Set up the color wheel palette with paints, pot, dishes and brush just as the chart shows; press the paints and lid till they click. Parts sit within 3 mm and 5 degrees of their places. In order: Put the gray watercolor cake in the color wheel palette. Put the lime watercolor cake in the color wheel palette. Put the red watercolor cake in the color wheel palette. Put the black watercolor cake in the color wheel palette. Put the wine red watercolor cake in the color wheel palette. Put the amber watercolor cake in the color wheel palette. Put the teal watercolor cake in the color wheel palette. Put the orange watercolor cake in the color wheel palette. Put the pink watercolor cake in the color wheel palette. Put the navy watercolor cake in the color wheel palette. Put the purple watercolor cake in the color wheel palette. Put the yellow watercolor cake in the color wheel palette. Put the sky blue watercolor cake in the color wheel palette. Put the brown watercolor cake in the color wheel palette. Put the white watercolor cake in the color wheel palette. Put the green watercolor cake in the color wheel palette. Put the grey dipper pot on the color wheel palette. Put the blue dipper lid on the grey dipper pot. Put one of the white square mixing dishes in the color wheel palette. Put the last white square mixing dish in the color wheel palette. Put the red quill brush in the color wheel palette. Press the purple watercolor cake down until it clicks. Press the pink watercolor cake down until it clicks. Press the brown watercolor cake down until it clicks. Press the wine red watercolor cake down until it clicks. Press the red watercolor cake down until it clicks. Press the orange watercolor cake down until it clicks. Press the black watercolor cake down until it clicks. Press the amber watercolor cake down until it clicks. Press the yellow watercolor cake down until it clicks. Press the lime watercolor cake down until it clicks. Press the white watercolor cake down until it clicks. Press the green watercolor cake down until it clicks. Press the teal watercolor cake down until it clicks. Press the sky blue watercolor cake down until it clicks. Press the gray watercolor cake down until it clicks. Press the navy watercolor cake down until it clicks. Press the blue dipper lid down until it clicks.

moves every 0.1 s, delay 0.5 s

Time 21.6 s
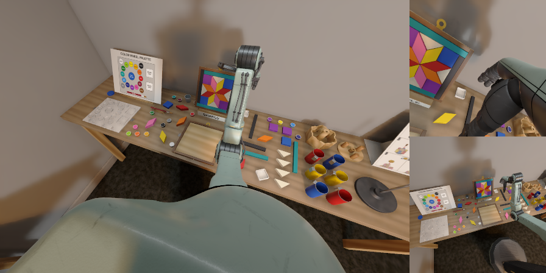C556 R549622397500600500551500586115t519487648i527625649m505626650r484626645e526633319

hold
Rm500498500
Ri497500500m500477498r500488501
Ri495500500m501448482r500451492
Ri493500499m502435455r502430465
Rm502452449r503439437
Rm502479463r504471444
Rm501495485
Rm501498492r500500491
Rm500500494
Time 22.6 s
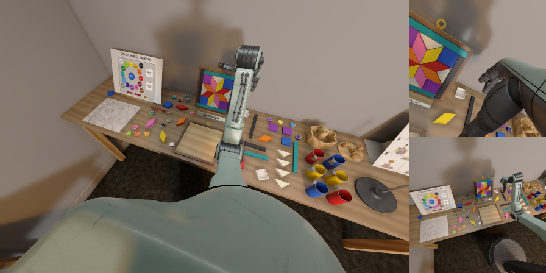C556 R549622397500600500551500586093t519487648i522624649m506574631r483577636e526633319

Rm500500496 B500500501
B502500505
B503500511
B505500517
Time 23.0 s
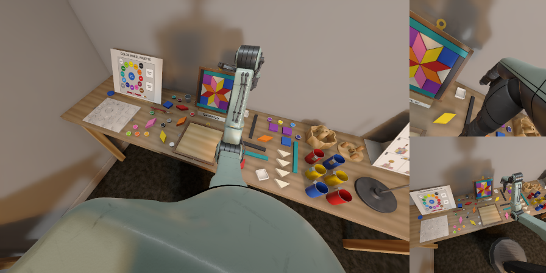C556 R549622397500600500551500586081t520487647i520621650m508552594r487548581e526633319

B507500522
R499500500 B508500527
B509500531
R499500500 B511500536
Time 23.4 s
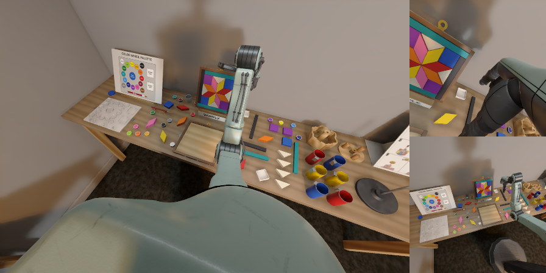C556 R549622398500600500551500586081t520487647i520621650m508553590r487548580e526633319

B512500541
B514501546
R499500501 B515501549
B516501552
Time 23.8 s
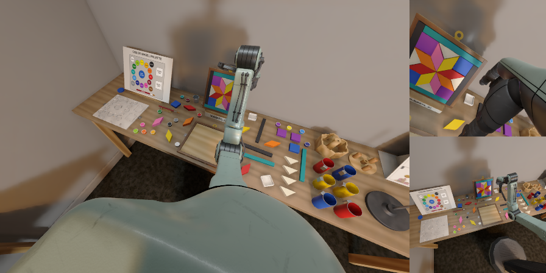C556 R549622397500600500551500586081t520487647i520621650m508552590r487548580e527633319

B517501555
B518501559
B518501562
B519501564
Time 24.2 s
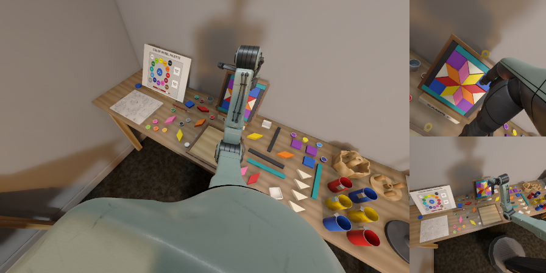C556 R549622398500600500551500586081t520487647i520621650m508552590r487548580e526633319

B520501566
B521501567
B521501569
B521502569
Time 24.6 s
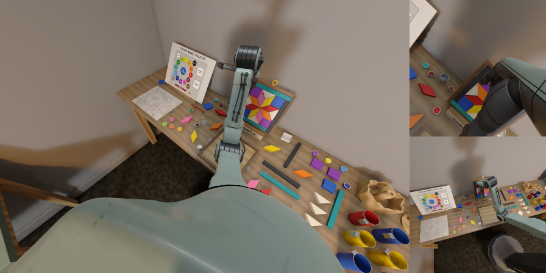C556 R549622398500600500551500586081t520487647i520621650m508552590r487548580e526633319

B521502570
B521502568
B521502567
B520502567
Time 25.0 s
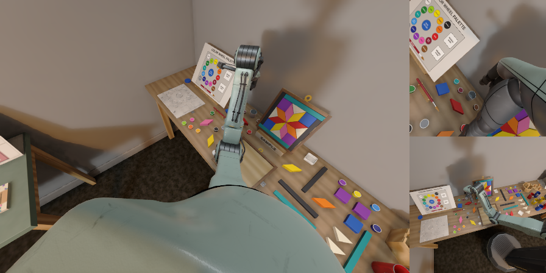C556 R549622398500600500551500586081t520487647i520621650m508552590r487548580e527633318

B520502565
B520501563
B519501561
B518501560
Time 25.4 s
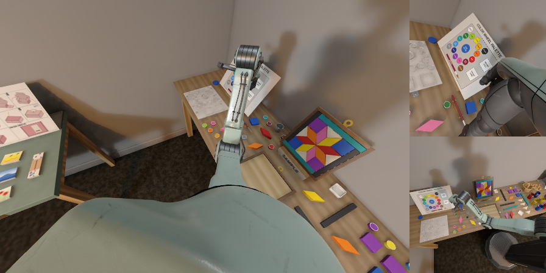C556 R549622398500600500551500586081t520487647i520621650m508552590r487548580e528633318

B517501558
B516501554
B515501550
B514501546
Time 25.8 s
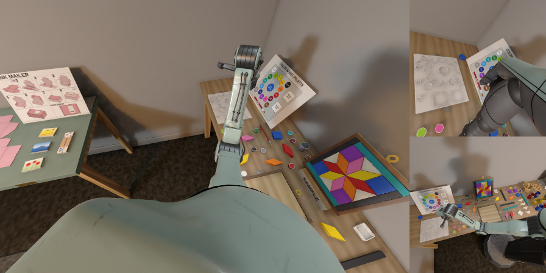C556 R549622398500600500551500586081t520487647i520621650m508552590r487548580e526633319

B513501542
B511501538
B510501533
B508501528
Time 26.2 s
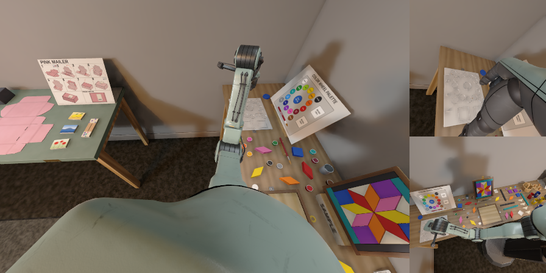C556 R549622398500600500551500586081t520487647i520621650m508552590r487548580e526633319

R501500499 B507501523
B505501518
R502499499 B504501513
B502501508
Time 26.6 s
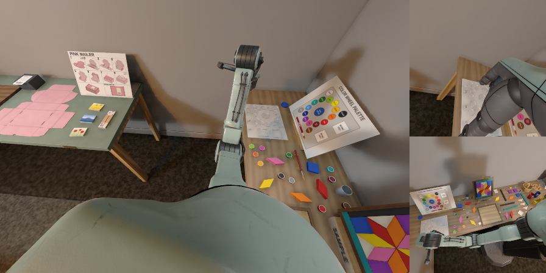C556 R549622398500600500551500586081t520487647i520621650m508552590r487548580e526633319

hold
hold
B500500500
B505500496
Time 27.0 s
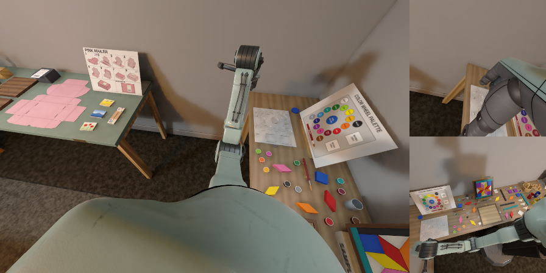C556 R549622397500600500551500586081t520487647i520621650m508552590r487548580e526633319

B517500486
B531499472
R504503503 B541498460
B546498457
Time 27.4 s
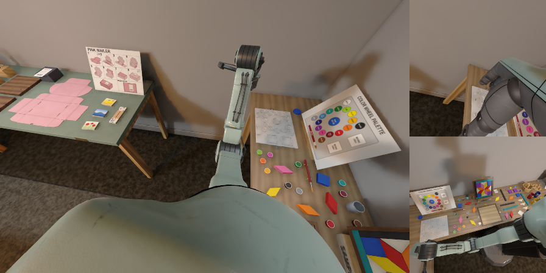C556 R549622397500600500551500586081t520487647i520621650m508552590r487548580e526633320

B546498459
B540498464
B529499473
B514499486
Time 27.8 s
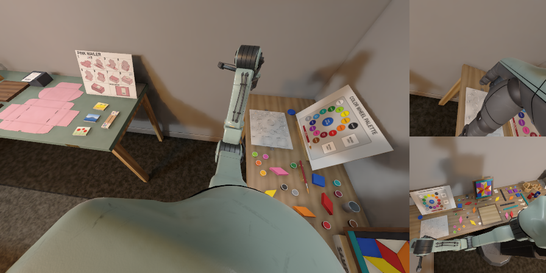C556 R550621398501600500551499586081t520487647i520621650m508552590r487548580e524633318

R497498498
hold
hold
hold
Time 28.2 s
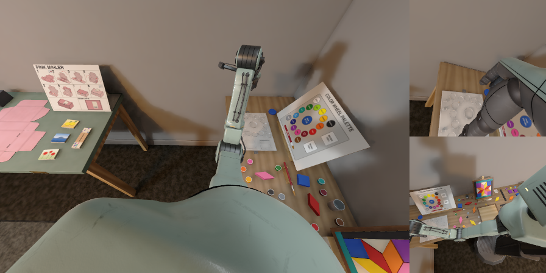C556 R549622397500600500551501586081t520487647i520621650m508552590r487548580e526633318

hold
hold
hold
B500500499
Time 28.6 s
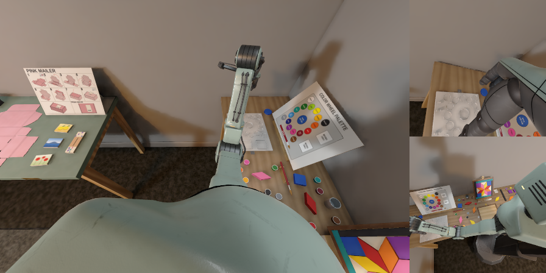C556 R549621398500600500551500586081t520487647i520621650m508552590r487548580e527633320

B499500493
B498500484
B498500474
R501499499 B497500464
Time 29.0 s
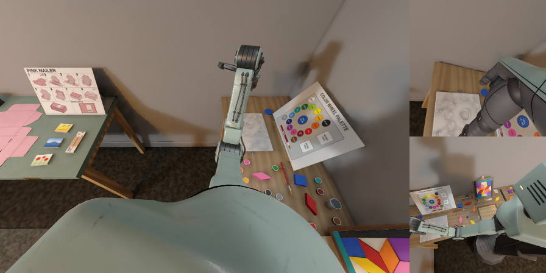C556 R549622397500600500551500586081t520487647i520621650m508552590r487548580e526633320

R502500499 B495500456
B495500450
B495500444
B494500440
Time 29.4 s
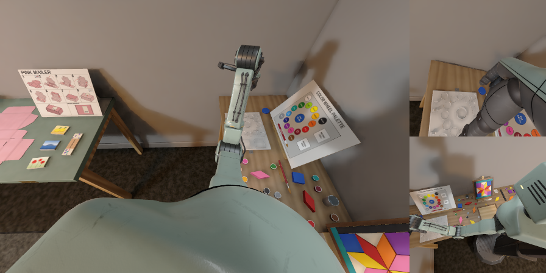C556 R549622397500600500551500586081t520487647i520621650m508552590r487548580e525633320

R501500500 B493500437
B493500436
B494500437
B494500439
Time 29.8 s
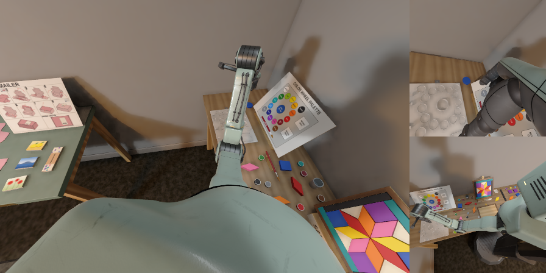C556 R550622397500600500551500586081t520487647i520621650m508552590r487548580e524633320

B494500443
B494500449
B495500455
R499500500 B496500463
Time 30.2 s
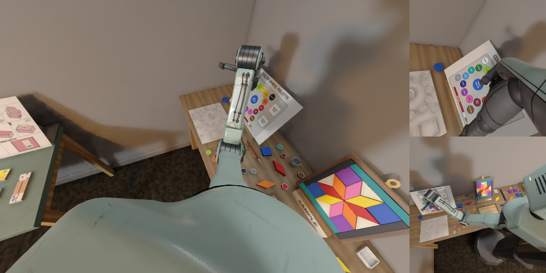C556 R550622397500600500551500586081t520487647i520621650m508552590r487548580e524633320

B497500471
R499500501 B498500481
B499500491
R498500500
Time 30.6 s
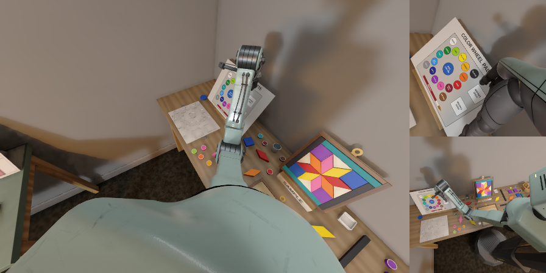C556 R550622397500600500551500586081t520487647i520621650m508552590r487548580e526633319

hold
hold
hold
R493500501500497500500t500501500i499500500
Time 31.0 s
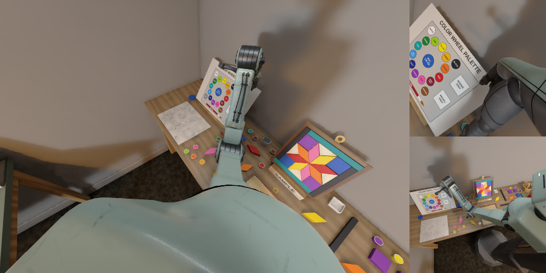C556 R550622397500600500551500586081t520487647i520621650m508552590r487548580e526633319

R484502502500495500500t500504501i500497500
R473507501500492500500t500507501i500494500
R465512498500490500500t500509501i500491500
R461520491500492500500t500511501i500490500
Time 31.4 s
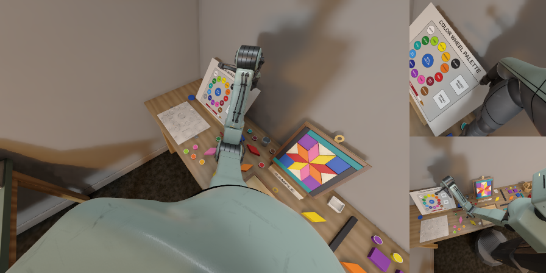C556 R549622397500600500551500586081t520487647i520621650m508552590r487548580e526633319

R462527482500494500500t500511500i500490500
R468535472500498500500t500511500i500489500
R475540463500503501500t500510500i500489500
R484543458500506501500t500510500i500489500
